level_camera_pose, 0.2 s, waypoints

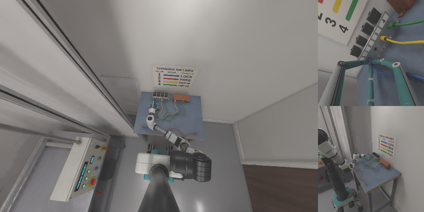R -59 1104 616, 10 31 94, -4 95 -31, 11, tips 0 -14 199, 9 5 200, -10 5 200. Base. Camera 1150, 0 89 45, 100 0 0
R485776404510531594496595469011t500500500i500500500m500500500 B500500500

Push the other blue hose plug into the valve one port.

R486776407510531595496595469000i494495498m506496501
